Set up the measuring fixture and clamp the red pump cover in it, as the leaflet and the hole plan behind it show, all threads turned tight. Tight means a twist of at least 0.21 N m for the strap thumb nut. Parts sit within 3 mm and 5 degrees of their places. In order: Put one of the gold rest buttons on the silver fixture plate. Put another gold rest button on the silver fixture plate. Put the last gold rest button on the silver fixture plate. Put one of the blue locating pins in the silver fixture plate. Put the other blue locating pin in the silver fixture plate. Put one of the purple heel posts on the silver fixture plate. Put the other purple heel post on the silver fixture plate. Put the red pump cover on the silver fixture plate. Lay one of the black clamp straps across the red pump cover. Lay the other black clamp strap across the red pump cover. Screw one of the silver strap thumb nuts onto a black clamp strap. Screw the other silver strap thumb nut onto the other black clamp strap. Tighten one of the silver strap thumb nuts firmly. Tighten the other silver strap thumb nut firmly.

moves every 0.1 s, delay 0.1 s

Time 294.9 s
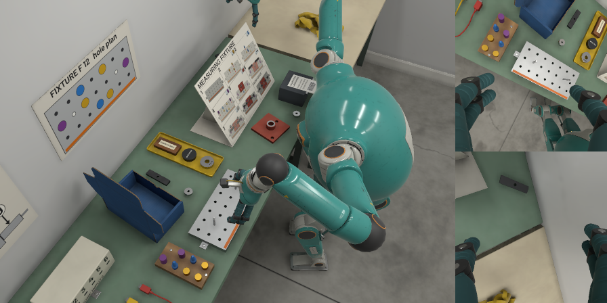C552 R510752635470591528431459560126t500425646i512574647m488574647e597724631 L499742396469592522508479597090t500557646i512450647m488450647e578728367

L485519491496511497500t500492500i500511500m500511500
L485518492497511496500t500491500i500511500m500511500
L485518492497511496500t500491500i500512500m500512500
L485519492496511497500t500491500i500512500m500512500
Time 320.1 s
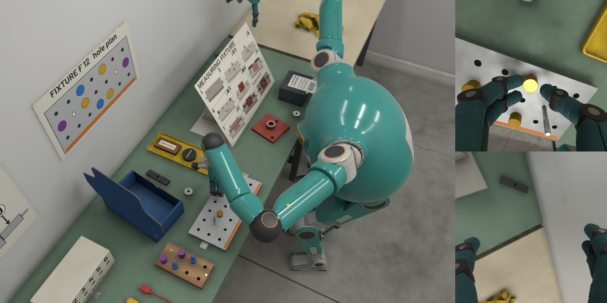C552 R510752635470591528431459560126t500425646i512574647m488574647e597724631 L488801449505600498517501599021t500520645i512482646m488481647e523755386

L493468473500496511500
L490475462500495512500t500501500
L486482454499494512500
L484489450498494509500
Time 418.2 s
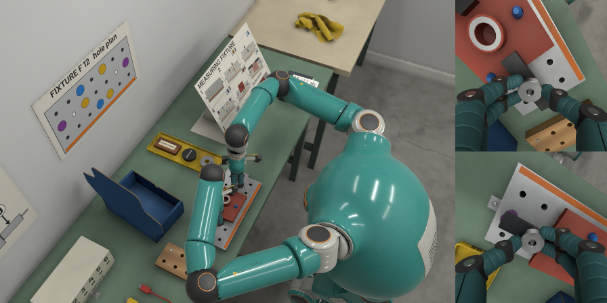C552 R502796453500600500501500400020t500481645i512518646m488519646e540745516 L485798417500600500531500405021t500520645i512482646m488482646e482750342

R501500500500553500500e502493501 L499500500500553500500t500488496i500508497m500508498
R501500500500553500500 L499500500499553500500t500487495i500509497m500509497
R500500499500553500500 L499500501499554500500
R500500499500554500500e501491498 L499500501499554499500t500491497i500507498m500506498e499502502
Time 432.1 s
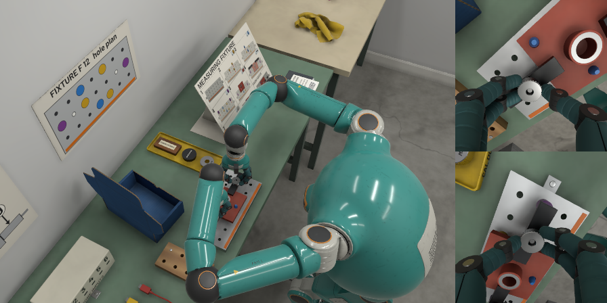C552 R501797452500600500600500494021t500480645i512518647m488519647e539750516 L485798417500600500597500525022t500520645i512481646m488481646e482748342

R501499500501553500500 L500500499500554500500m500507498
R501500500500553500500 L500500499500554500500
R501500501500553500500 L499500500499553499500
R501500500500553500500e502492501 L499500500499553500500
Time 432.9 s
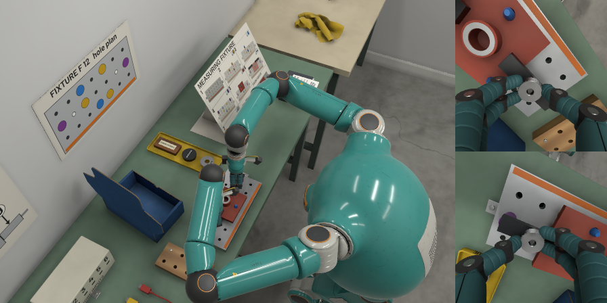C552 R502797452500600500491500400021t500481645i512518647m488519646e540746517 L485798416500600500521500402021t500520646i512481646m488482646e482751342

R501500500500554500500e501492499 L499500500499554500500t500488496i500508498
R501500499500554500500 L499500501499554500500t500487495i500509497m500510497
R501500499500553500500 L499500501500554499500t500489496i500508498m500509497
R500500499500553500500e501493499 L499500501500554499500t500490497i500507498m500507498
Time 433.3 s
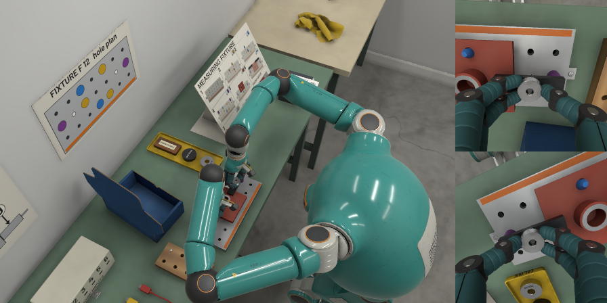C552 R502797452500600500422500437021t500481645i512518647m488519646e540743517 L485798416499600500444500417021t500519645i512481646m488481647e482752343

R500500499500553500500 L500500501499554500500t500489496i500508498m500508497
R500500500500553500500 L500500501499554500500t500488495i500509497m500509497
R500500500500553500500e501489497 L500500501500554500500t500487495i500510497m500510497
R500500499501554500500 L500500501500554500500
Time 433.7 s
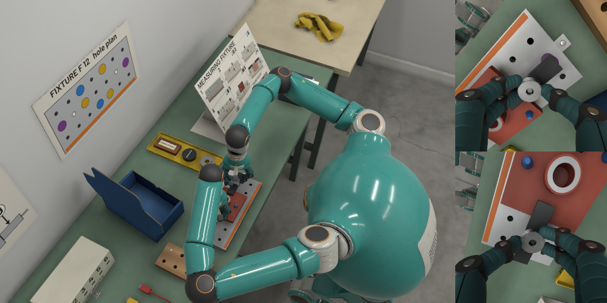C552 R502797452500600500402500521021t500481645i512518647m488519646e541739516 L485798417500600500400500492021t500519645i512481646m488482646e481755344

R500500500501554500500 L500500499499554500500m500508497e500500500
R500500500500553500500 L500500499499554500500
R500500500500553500500 L500500499499554500500
R500500500500554500500 L499500498499554500500i500514495m500505498
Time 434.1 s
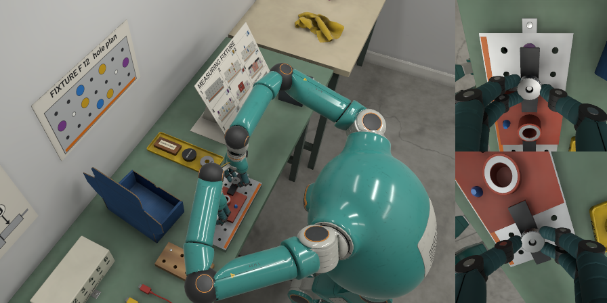C552 R502797452500600500447500585021t500481645i512518647m488519646e541735515 L485798418500600500425500566020t500518645i512479647m488485646e481756345

R500500500500554500500 L498500497499554500500
R500500501500550499500e503489498 L497500497500550500500i500516495m500502500
R500500500500531499500 L497500498500532500500e500501498
R500500500501512500500
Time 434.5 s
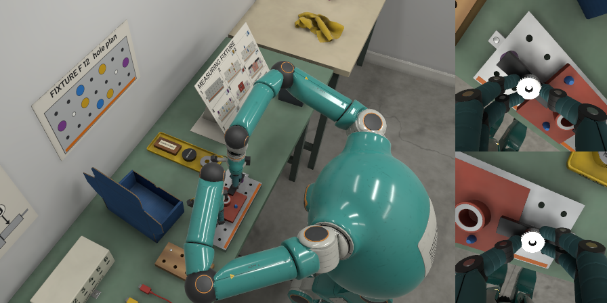C552 R502797452500600500518500598021t500481645i512518646m488519646e542732514 L486798418501600500489500599019t500518645i512478647m488485645e480758345

hold
R501500500500500500500
L495500499500500501500
Rt500510497i500493498m500492498 Lt500491497i500512496m500502499
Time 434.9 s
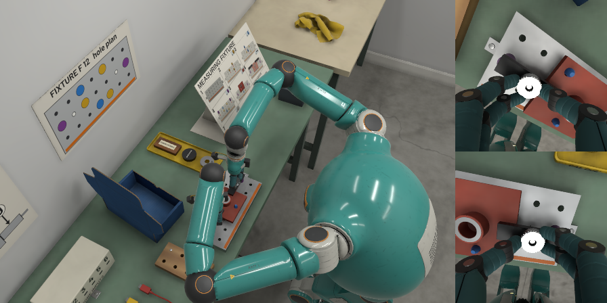C552 R502797452500600500523500597021t500481645i512518646m488519646e542731514 L486798417501600500494500600019t500518645i512479647m488486646e480758345

R500500500500499499500t500503499i500497499m500497499 Lt500497499i500504499m500501500
R500500500500498499500t500499500i500501500m500501500 L495500499500498501500t500501500i500499500m500499500
R501500500500494500500t500498500i500502500m500502500 L495500499500493501500t500502500i500498500m500498500
R501500500500486500500t500497500i500504500m500503500 L495500499500487501500t500503500i500497500m500496500
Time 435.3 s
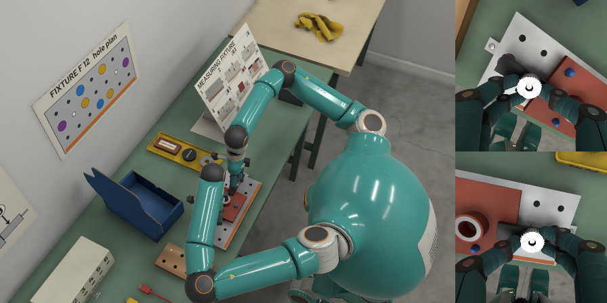C552 R502797452500600500520500598024t500479646i512519647m488520647e542732514 L486798418501600500492500600022t500520645i512477647m488486646e480758345

R500501500500471500500t500497500i500504500m500504500 L495500499500475501500t500504500i500496500m500495500
R499501500500457500500 L496500499500463501500t500504500m500491501
R500500500500450500500i500502500 L497500499500458501500i500500499m500490501
R500499500500448500500t500499500 L498500499500457500500m500491501
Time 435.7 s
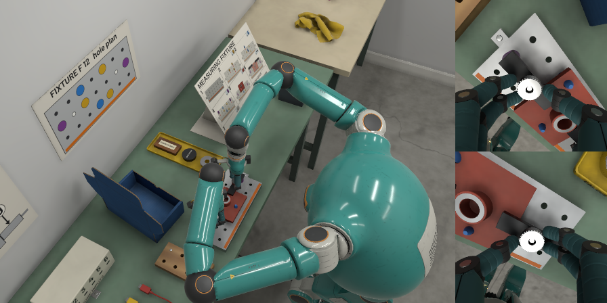C552 R502797452500600500481500598030t500476646i512523647m488523647e542734515 L485798417500600500459500591030t500524645i512474647m488480646e480757345

R501500500500448499500i500501500e499506502 L500500499500458500500t500501500m500497500
R500500500500449499500 L500500499500458500500i500501500m500501500
R500500500499449500500 L500500499500458500500
R500501501499448500500 L500501500500461500500e501494497
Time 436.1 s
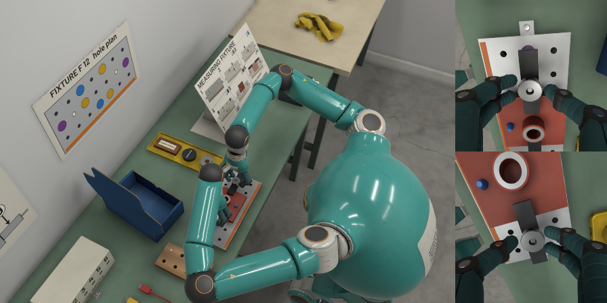C552 R502797452500600500412500548032t500475646i512524647m488524647e541739516 L485798417500600500409500542034t500525645i512475646m488474646e481756344

R500500501500448500500 L500500500500476501500
R500500501500448500500
R500500500500449500500e499506501 L500500500500499500500
R500500501500449500500
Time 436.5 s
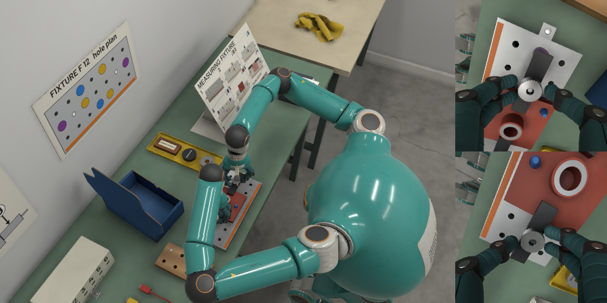C552 R502797452500600500404500473032t500475646i512524647m488524647e540742516 L485798417499600500401500514033t500525645i512475646m488475646e481754344

R500500500500448500500 L500500500
R500500500500452500500e499505500
R500500500500470500500
R500500500500489500500
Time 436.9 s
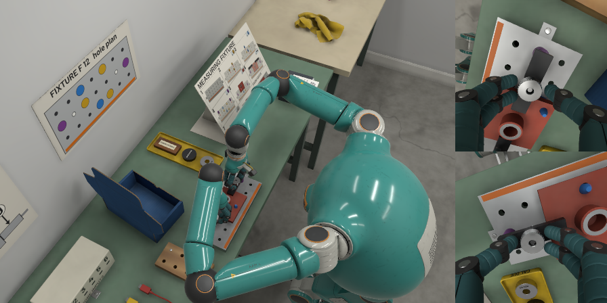C552 R502797452500600500445500417032t500475646i512524647m488524647e540745517 L485798417500600500401500514033t500525645i512475646m488475646e481755344

R500500500
hold
Rt500505500i500495500m500496500 Lt500496500i500504500m500504500
R500500500500502500500t500506500i500494500m500495500 Lt500495500
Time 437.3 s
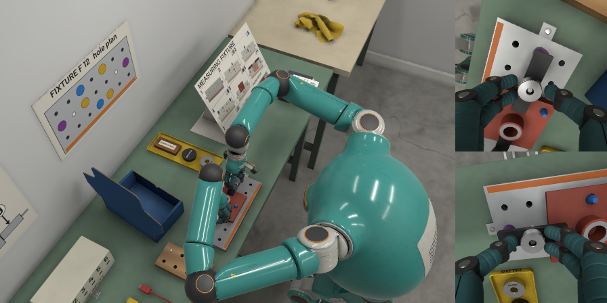C552 R502797452500600500448500414031t500476646i512524647m488523647e540745517 L485798417500600500401500514032t500525645i512476646m488476646e481755344

R500500500500505500500m500495500 L500500500500501500500i500505500m500505500
R500500500500513500500t500506500i500494500m500495500 L500500500500502500500t500495500i500505500m500505500
R500500499500523500500t500501500i500497500m500499500 L500500500500503500500t500501500
R500500499500534500500t500513495i500490497m500490497e501493499 L500500500500504500500t500494498i500504499m500504499
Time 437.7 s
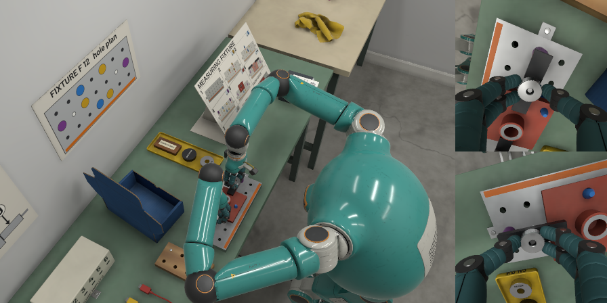C552 R502797452500600500437500423023t500480646i512519647m488520647e540744516 L485798417500600500401500516024t500521646i512480647m488480647e481755344

R500500500500542500500t500526487i500482492m500480492 L500500500500505500500t500481492i500513495m500513495
R499500501500545500500t500532483i500479490m500474489 L500500500500509500500t500469484i500522490m500522490
R499500501500545500500t500532481i500477489m500472487 L500500500500515500500t500467482i500524489m500525489
R499500501501546500500e501493499 L500500500500524500500i500524489m500525489
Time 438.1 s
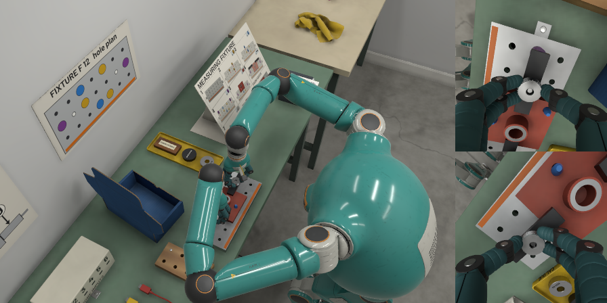C552 R503797451500600500404500473018t500482645i512515646m488520647e540742516 L485798417500600500404500527019t500519645i512482646m488482646e481755344

R499499502501546500500t500531482i500479490m500471487 L501499500500531500500
R499499505501546500500t500529484i500483492m500469486 L501499500499534500500
R499499506501547500500i500486493m500467485e503491501 L501499500499536500500
R500500508501547499500i500489494m500470487e503490501 L501499500499536500500
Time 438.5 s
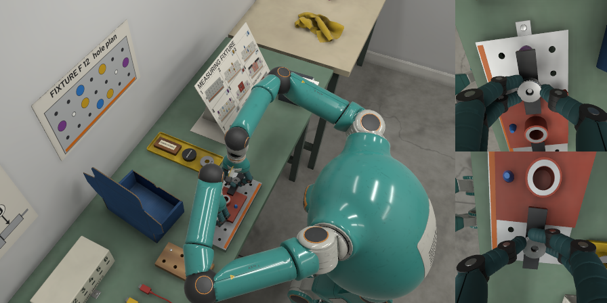C552 R502797450500600499411500546008t500486643i512499639m488524647e540739515 L485798417500600500429500570019t500518644i512482646m488483646e481756344

R500500507501547500500t500528484i500498499m500469486 L501500500500533500500
R501500507501545499500i500501501m500468486 L501500500500521500500
R501500506501541499500t500529483m500465485 L499499499499509500500i500526489m500522490
R500500507501536499500t500528484i500504503m500463485
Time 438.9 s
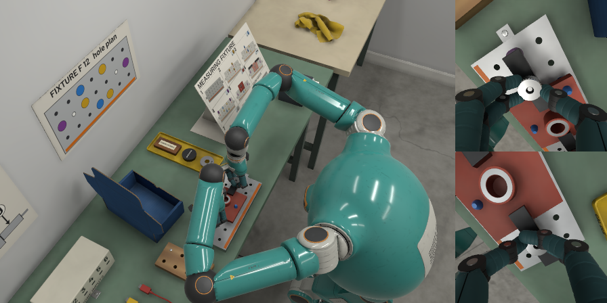C552 R502797450500600499457501590005t500487643i512493637m488525648e541736514 L485798417500600500454500589018t500518644i512481646m488485645e480757345

R500500506501529500500 Lm500520491
R499500506501517500500i500507505m500464484
hold
Rt500528483i500509505m500463483
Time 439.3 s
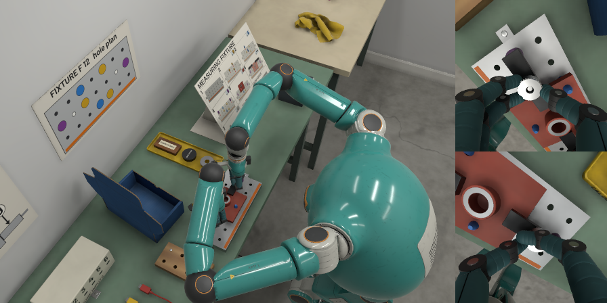C552 R502797450500600500482500598003t500488643i512492636m488524648e541735514 L486798417500600500454500589018t500518644i512481646m488485645e480757345

hold
Rt500522488i500507504m500471489 L498499499500502500500
R498499507t500508497i500502502m500490498 L498499499500508500500
Rt500499500i500501500m500501500 L498499499500515500500
R498499506t500498500i500503500m500502500 L498499499499519501500
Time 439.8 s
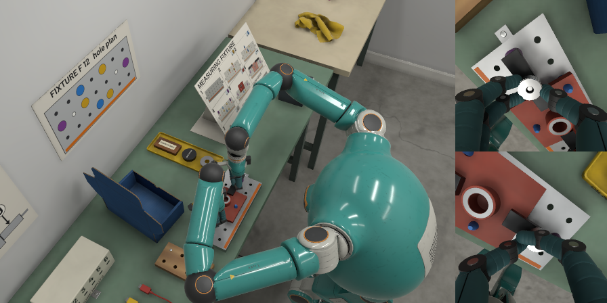C552 R502797450500600500482500598003t500487643i512491636m488524648e541735514 L486798417500600500458500591018t500518644i512481646m488486645e480758345

Rt500498500i500505501m500504500 L497500499499519501500i500528488m500518492
R499498505t500498500i500507502m500504500 L496499498500517501500
R499498503t500489500i500528508m500509499 L495499498500514500500i500530486m500515493e501498498
Rt500487500i500533509m500505499 L494499499500509500500e501496497
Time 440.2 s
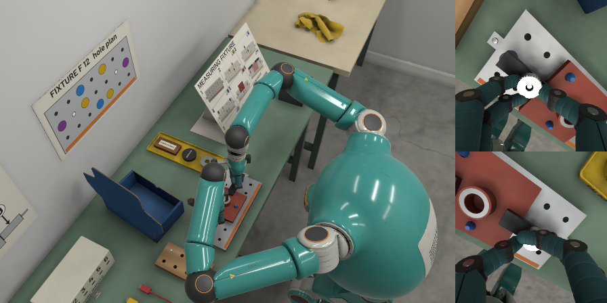C552 R502796452500600500483500599012t500481645i512493636m488528648e541735515 L487798418500600500483500599016t500517644i512479647m488489645e480758345

Rt500488501i500537509m500501499 L494499499i500531486m500512494e501496497
Rt500496501i500538507m500497500 Le501498498
Ri500536506m500497500
Ri500535504
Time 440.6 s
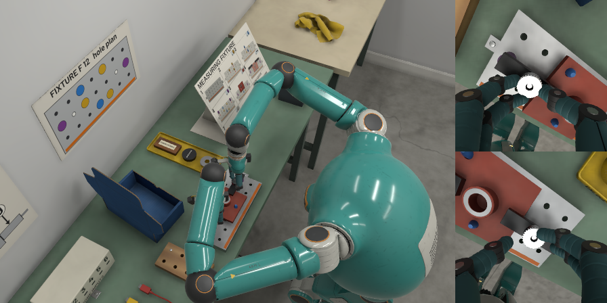C552 R502795451499600500483500598042t500469645i512525644m488530647e542734515 L487798418501600500491500600015t500517644i512479647m488490644e480757345

Ri500503501
R499500499500500500500i500487500
Ri500483500
hold
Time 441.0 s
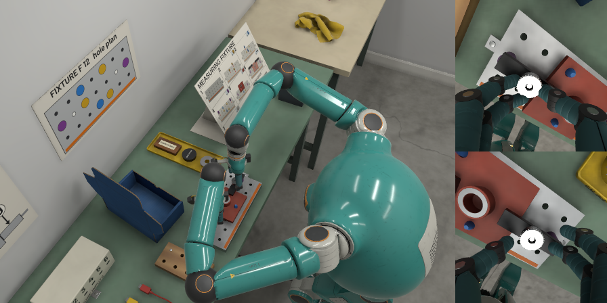C552 R502796452500600500483500599048t500470645i512540647m488529647e542734515 L487798418501600500491501600015t500517644i512479647m488490644e480757345

Rt500494500i500501499m500506499 Lt500477489i500525490m500509496
Rt500491500i500506500m500509500 Lt500492497i500509498m500503499
R499500500m500508500 L494498499t500501500i500499500m500499500
Ri500504500 Lt500502500i500498500m500498500
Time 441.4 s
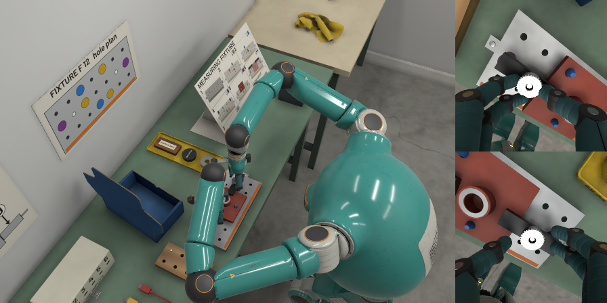C552 R502796452500600500483500599052t500465645i512534646m488534647e542734515 L487798418501600500491501600016t500517644i512479647m488489645e480757345

R499499500 L494498499t500503500i500497500m500497500
Lt500503500i500497500m500497499
R499498500 L496497499t500513501i500489500m500483500
R499493500 L497492500t500522500i500485499m500474499
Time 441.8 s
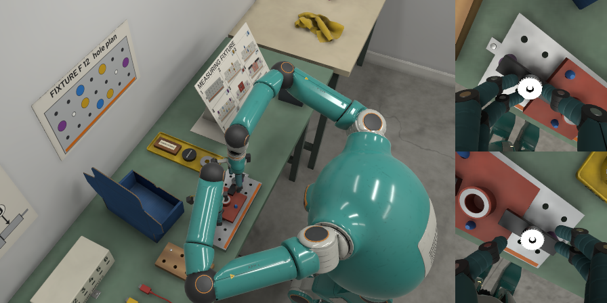C552 R502796452500600500483500598060t500461645i512538647m488538647e542734515 L486798417500600500491500600026t500522645i512475647m488483646e480757345

R500486501 L499487501t500517500i500489499m500473499
R504479506500500504500 L502487503501500501500t500508500i500494500m500488500
R509475511499500509500 L505490505502500502500t500500501m500499501
R513472516498500514500e528480526 L507495508504500505500m500504501
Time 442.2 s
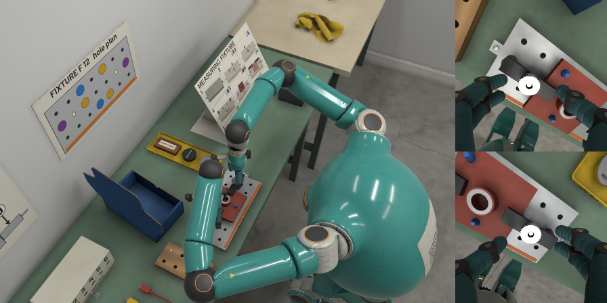C552 R503789453496600500483499599060t500461645i512538647m488538647e546729518 L485793418499600501491499600063t500540645i512462647m488458645e480755346

R515469519498500517500 L508498510506500509500t500499500
R516469520498500518500 L509498510508500511500
R516471519498500517500 L507496509509500512500
R513477517499500512500 L500490501509500512500
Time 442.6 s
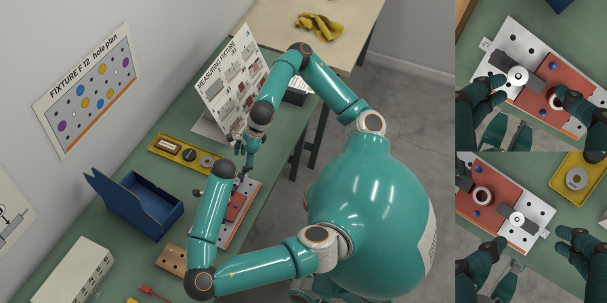C552 R509775462471596497483498599060t500461645i512538647m488538647e561722532 L489792422485598511492488599060t500539645i512462647m488462646e480755346

R510482513500500507500 L492483491507500512500
R505490507500500503500 L486476482503500507500
L484472479498499501500
R500500500 L489473485494499494500
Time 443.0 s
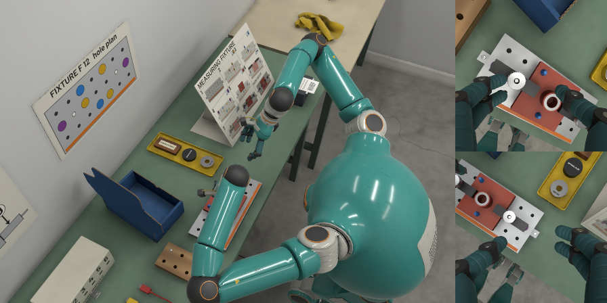C552 R512769466461592496483497599060t500461645i512538647m488538647e568721536 L484783418472594518494480598060t500539645i512462647m488462646e484749337

L497478493492500488500e497488510
L503483499491500485500e494488517
Re500499499 L507486502491500486500e495486519
L509488504493500488500e497486515
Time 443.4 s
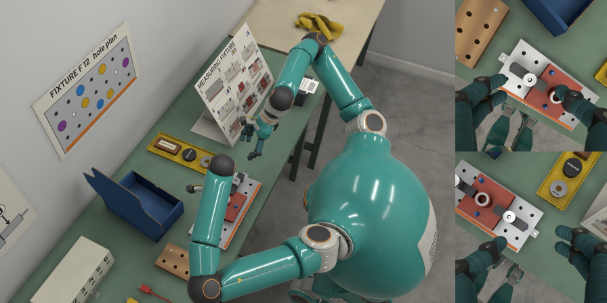C552 R512769466461592496483497599060t500461645i512538647m488538647e568720535 L483775415487599508491491599060t500539645i512462647m488462646e483745341

L510489505495500492500e499485511
L506493503498500496500
L502498501
hold
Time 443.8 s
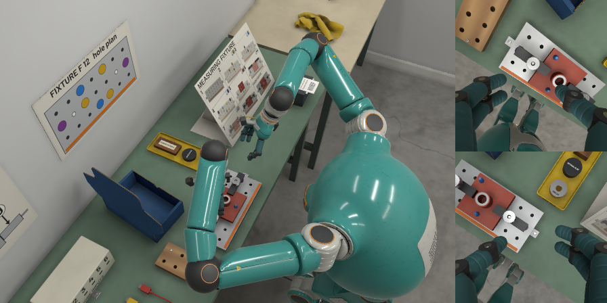C552 R512769466462592496483497599060t500461645i512538647m488538647e568720535 L487770416500600500491500600060t500539645i512462647m488462646e482740346

hold
hold
hold
hold
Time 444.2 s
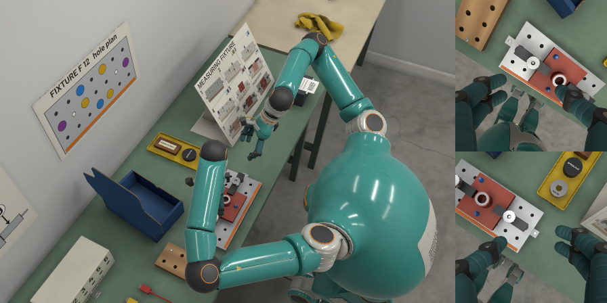C552 R512769466462592496483497599060t500461645i512538647m488538647e568720535 L487771416500600500491500600060t500539645i512462647m488462646e482740346

hold
hold
hold
hold
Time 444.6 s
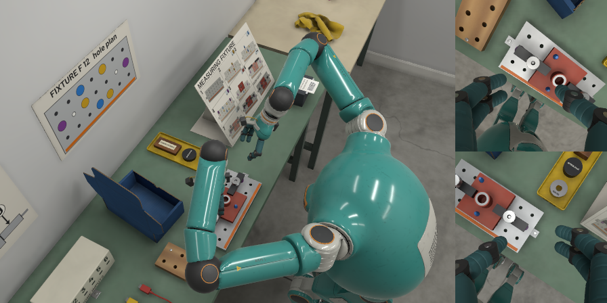C552 R512769466462592496483497599060t500461645i512538647m488538647e568720535 L487771416500600500491500600060t500539645i512462647m488462646e482740346

done
